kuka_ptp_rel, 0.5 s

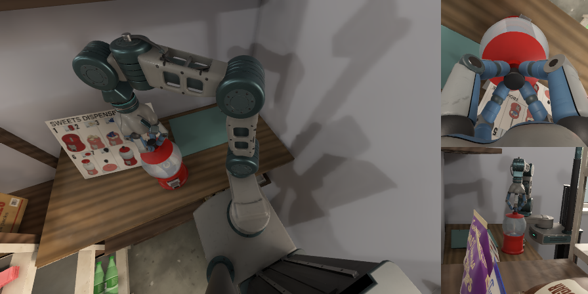R joints 15 -72 0 91 -15 89 -1, 375 239 290, 0 0 -100, 29 96 0, 26, tips 0 -22 156, 22 0 157, 0 22 156, -23 0 156. Torso joints 586. Base. Camera 5 136 706, 51 -22 -83, -39 -92 0

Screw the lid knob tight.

PTP_REL {A1 -4.14, A2 -0.40, A3 -2.89, A4 3.38, A5 20.60, A6 -0.44, A7 44.23}
GRIP(10.8)
